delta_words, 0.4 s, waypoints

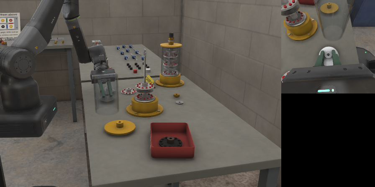R -155 443 1226, 24 70 -67, -94 0 -34, 24. Base. Camera 475, 0 34 94, 100 0 0

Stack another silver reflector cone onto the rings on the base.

R right 1 up 12 close 12 B500500500
